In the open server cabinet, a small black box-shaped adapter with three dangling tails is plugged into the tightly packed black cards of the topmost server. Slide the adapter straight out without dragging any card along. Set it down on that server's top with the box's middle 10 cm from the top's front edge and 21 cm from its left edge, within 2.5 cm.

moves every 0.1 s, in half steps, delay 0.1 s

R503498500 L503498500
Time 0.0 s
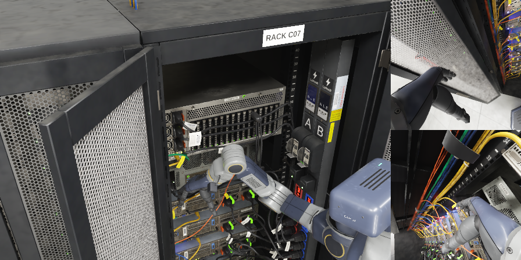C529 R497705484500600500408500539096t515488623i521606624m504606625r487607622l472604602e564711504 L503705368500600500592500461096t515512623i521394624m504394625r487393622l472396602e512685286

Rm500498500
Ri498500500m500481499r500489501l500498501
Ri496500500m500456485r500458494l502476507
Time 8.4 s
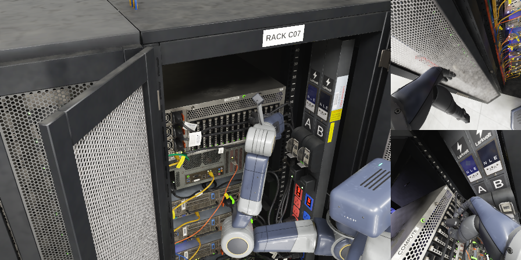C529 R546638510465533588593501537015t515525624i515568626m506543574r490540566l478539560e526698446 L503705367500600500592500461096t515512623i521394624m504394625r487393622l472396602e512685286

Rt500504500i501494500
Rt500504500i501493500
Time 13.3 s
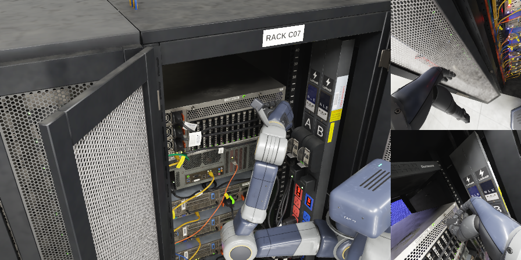C529 R547622498465527590584466542007t515531624i515561625m507545563r490542556l478542551e526694437 L503705367500600500592500461096t515512623i521394624m504394625r487393622l472396602e512685286

R492448504523486472500
R492450506523486472500e501490493
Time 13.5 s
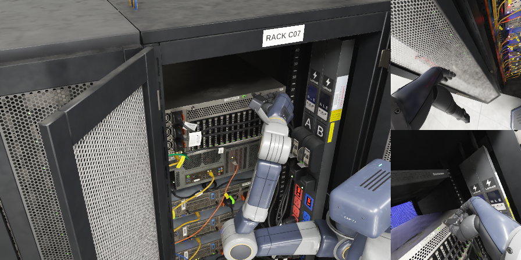C529 R546616498464524590577453543007t515531624i515561625m507545563r490542556l478542551e526692437 L503705367500600500592500461096t515512623i521394624m504394625r487393622l472396602e512685286

R491452514523484472500
R489452519522482474500
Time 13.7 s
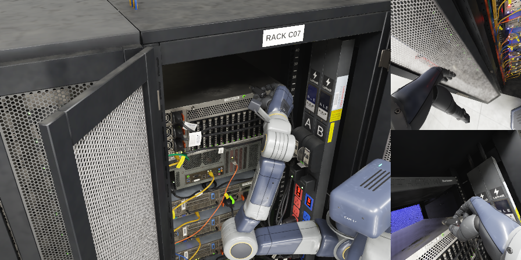C529 R544610498461520590569442543007t515531624i515561625m507545563r490542556l478542551e526691436 L503705367500600500592500461096t515512623i521394624m504394625r487393622l472396602e512685286

R487454525522482474500
R483456533523482475500
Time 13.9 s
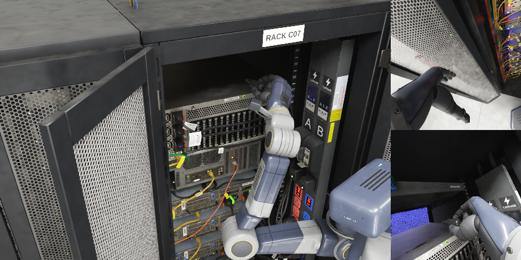C529 R542605500457517589559431542007t515531624i515561625m507545563r490542556l478542551e526688436 L503705367500600500592500461096t515512623i521394624m504394625r487393622l472396602e512685286

R477460549522480477500
R471468567519480480500
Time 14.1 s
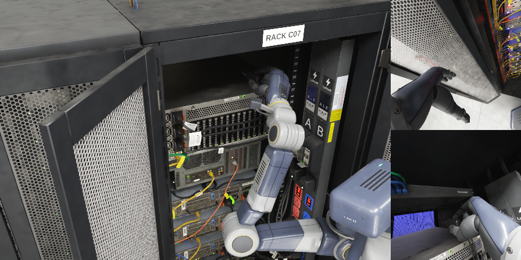C529 R540600503453514587549423539007t515531624i515561625m507545563r490542556l478542551e527686437 L503705367500600500592500461096t515512623i521394624m504394625r487393622l472396602e512685286

R466478584516482487500
R463486597511486491500
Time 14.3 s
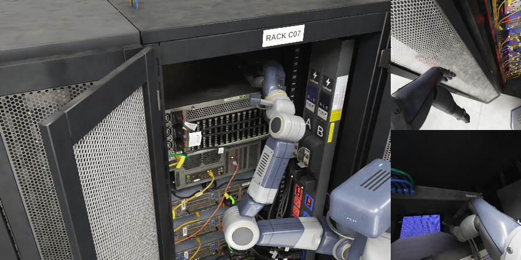C529 R536596510447512584540416537007t515531624i515561625m507545563r490542556l478542551e527683441 L503705367500600500592500461096t515512623i521394624m504394625r487393622l472396602e512685286

R462492601507488495500
R462496601505490497500
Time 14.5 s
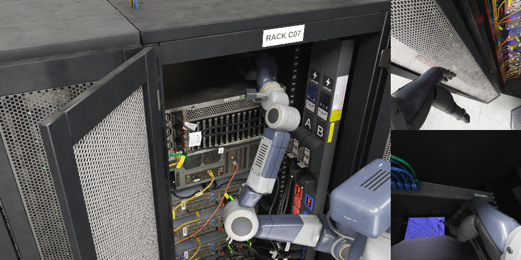C529 R531594520443511582535413536007t516531624i515561625m507545563r490542556l478542551e528681447 L503705367500600500592500461096t515512623i521394624m504394625r487393622l472396602e512685286

R461500600504494498500
R460506592501498498500
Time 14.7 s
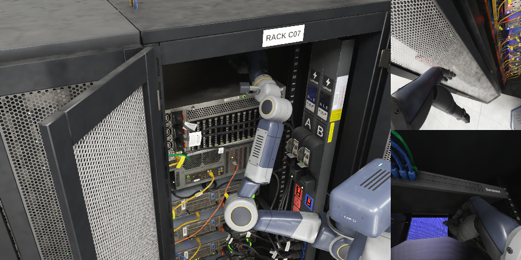C529 R526594531440511580532412536007t516531624i515561625m507545563r490542556l478542551e529680454 L503705367500600500592500461096t515512623i521394624m504394625r487393622l472396602e512685286

R459518562493504499500
R460530526486512501500
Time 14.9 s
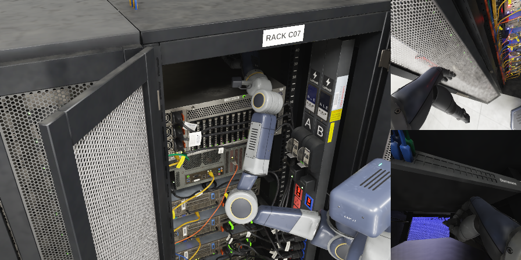C529 R521594542440511579531412536006t516531624i515561625m507545563r490542556l478542551e530681460 L503705368500600500592500461096t515512623i521394624m504394625r487393622l472396602e512685286

R461536488478518505500
R465540463472520505500
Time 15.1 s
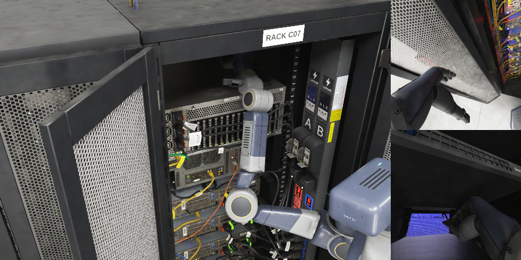C529 R517598546443515581532414539006t515531624i515561625m507545563r490542556l478542551e530681459 L503705368500600500592500461096t515512623i521394624m504394625r487393622l472396602e512685286

R474544450469522506500
R484546450468522507500
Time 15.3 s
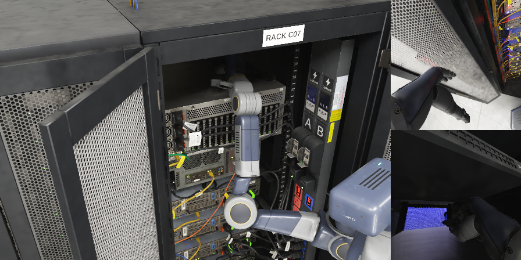C529 R513603543448523583537419545006t515531624i515561625m507545563r490542556l478542551e528682453 L503705368500600500592500461096t515512623i521394624m504394625r487393622l472396602e512685286

R492542457472518505500
R498536465478512505500e496502473
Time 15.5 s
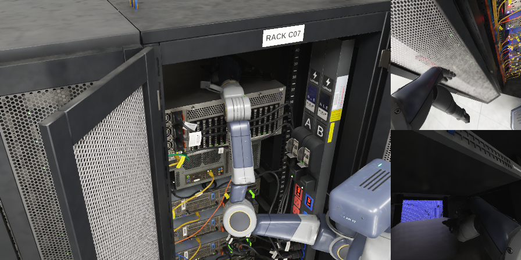C529 R510608537455531583543426551006t515531624i515561625m507545563r490542556l478542551e527684449 L503705367500600500592500461096t515512623i521394624m504394625r487393622l472396602e512685286

R504526480485508503500e498500477
R505518491492504501500
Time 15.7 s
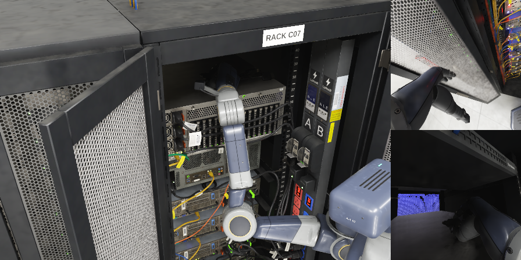C529 R509612533458537583547431555006t514531623i516561625m507545563r490542556l478542551e527684446 L503705367500600500592500461096t515512623i521394624m504394625r487393622l472396602e512685286

R504510498t510540479r500501500
R504504501497500500500
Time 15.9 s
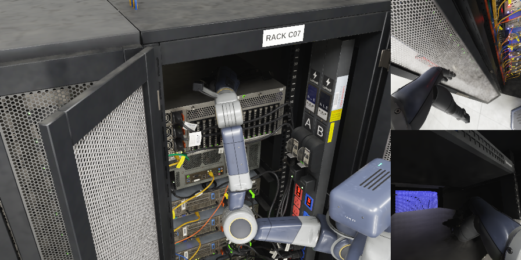C529 R510615531460540582548433556006t512532623i516561625m507545563r490542556l478542551e527684445 L503705367500600500592500461096t515512623i521394624m504394625r487393622l472396602e512685286

hold
hold
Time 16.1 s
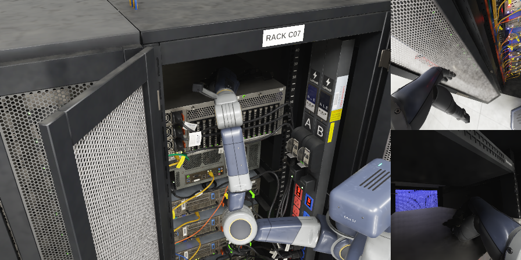C529 R509615531460541582548433557006t511532623i516561626m507545563r490543556l478542551e527685444 L503705367500600500592500461096t515512623i521394624m504394625r487393622l472396602e512685286

hold
hold
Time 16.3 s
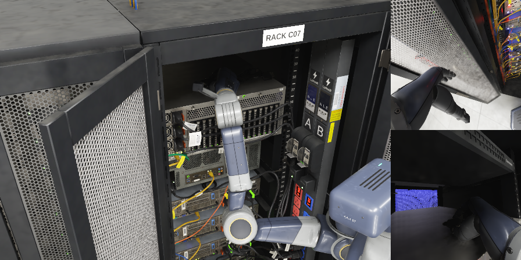C529 R510615531460541582548433557006t512532623i516561626m507545563r490543556l478542551e527684444 L503705367500600500592500461096t515512623i521394624m504394625r487393622l472396602e512685286

Rt509532486i506466482
Rt503511497i501487496
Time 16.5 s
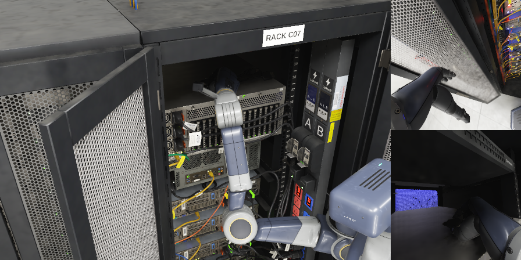C529 R510615531460541582548433557006t512532623i516561626m507545563r490543556l478542551e527684444 L503705367500600500592500461096t515512623i521394624m504394625r487393622l472396602e512685286

Rt500499500i500501500
Rt500498500i499502500
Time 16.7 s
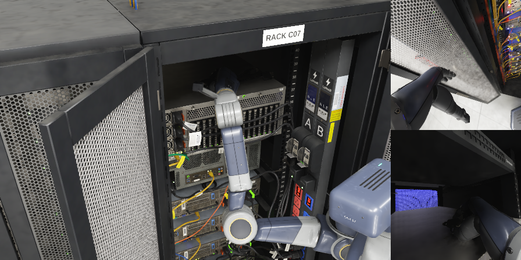C529 R510615531460541582548433557007t511531623i516561626m507545563r490543556l478542551e527684444 L503705367500600500592500461096t515512623i521394624m504394625r487393622l472396602e512685286

Rt501497500i500503500
Rt501496500i500503500
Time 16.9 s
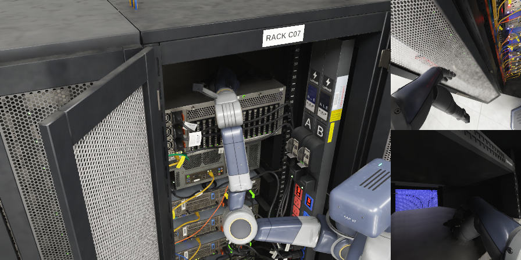C529 R510615531460541582548433557009t511530623i516564626m507545563r490543556l478542551e527684444 L503705367500600500592500461096t515512623i521394624m504394625r487393622l472396602e512685286

Rt502495500i500503499m500499505r500498503l501498502
Rt503495501m500499506r500497504l500499503
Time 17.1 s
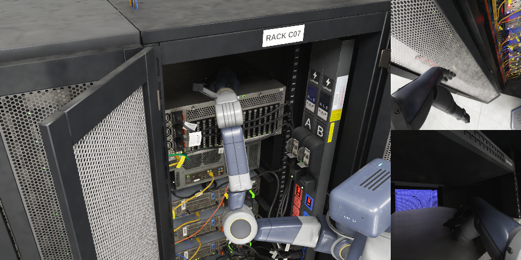C529 R510615531460541582548434557010t512530623i516566626m507545563r490543556l478542551e527684444 L503705367500600500592500461096t515512623i521394624m504394625r487393622l472396602e512685286

Rt503492501i499505499m500500506r500498507l501498506
R500496497t503492502i499503500m500500506
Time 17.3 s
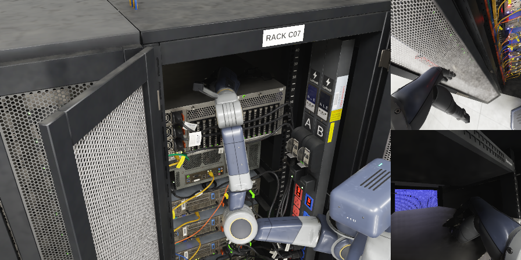C529 R510615531460541582548434557012t513528623i516567625m507544566r490541558l478540553e527684445 L503705367500600500592500461096t515512623i521394624m504394625r487393622l472396602e512685286

R499490492t502490501i499504500m500500502r500499503l500500502
R502486486t501491501m500500502r500500502l500500502
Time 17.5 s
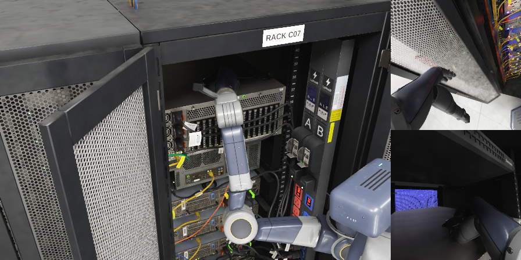C529 R510615531460541582548434557017t516525624i515570625m507544570r490540563l479539556e527684444 L503705367500600500592500461096t515512623i521394624m504394625r487393622l472396602e512685286

R508484478502500501500t499495500i500503500m500500502r500500502
R515482466503502503500t498500500r500500502l501499503
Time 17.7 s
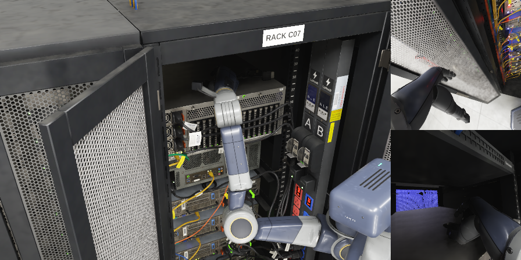C529 R509614530460541582548434557024t517519625i515572625m507544571r490540563l478540557e527683444 L503705367500600500592500461096t515512623i521394624m504394625r487393622l472396602e512685286

R521478453503502505500t498502500m499500502r500500502
R527476437505500507500m499500502
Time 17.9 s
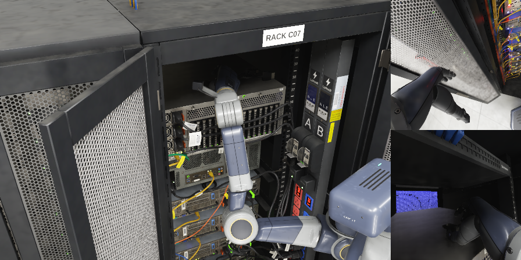C529 R510612526460540582549433556026t516517625i515573625m507544573r490540565l478539559e527683442 L503705367500600500592500461096t515512623i521394624m504394625r487393622l472396602e512685286

R536478423506500505500t500502500
R538482414506500505500m500500501
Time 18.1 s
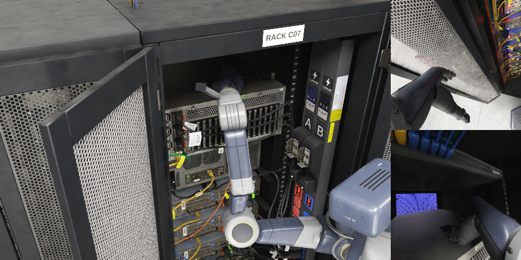C529 R512609519459537583551434555025t515518625i515574625m506544573r490540566l479539560e527683439 L503705367500600500592500461096t515512623i521394624m504394625r487393622l472396602e512685286

R538486414505502507500e503506453
R534492424503502505500e504504454
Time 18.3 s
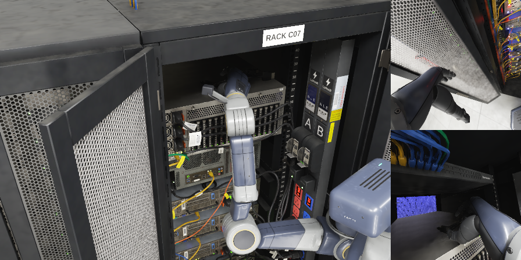C529 R516607510458534584552433553024t515519625i515574625m506544574r490540566l479539560e527684434 L503705367500600500592500461096t515512623i521394624m504394625r487393622l472396602e512685286

R527494442
R519498471
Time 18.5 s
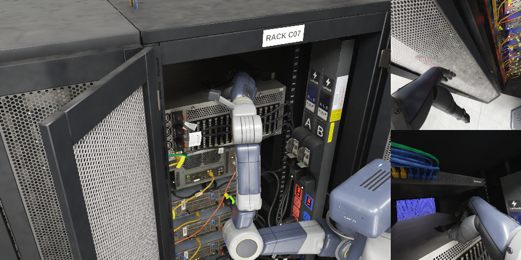C529 R519606501458532585554434552024t515520625i515574625m506544574r490540566l479539560e527684429 L503705367500600500592500461096t515512623i521394624m504394625r487393622l472396602e512685286

R509500495500500500500
hold
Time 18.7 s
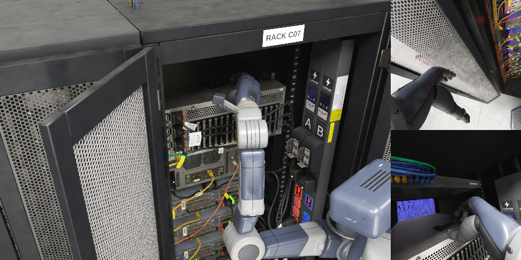C529 R521605496458532585554433552024t515520625i515574625m506544574r490540566l479539560e528684427 L503705367500600500592500461096t515512623i521394624m504394625r487393622l472396602e512685286

hold
hold
